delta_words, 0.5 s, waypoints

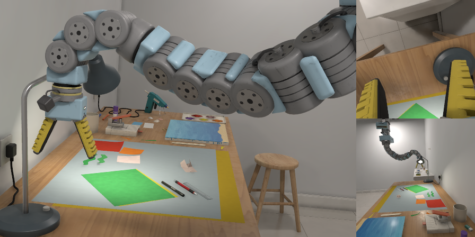R -230 316 1012, 0 100 1, -100 0 3, 92. Base. Camera 555, 2 21 98, 100 -8 0

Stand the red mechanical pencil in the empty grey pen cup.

R right 155 down 28 away 114 ccw 10 B500500500
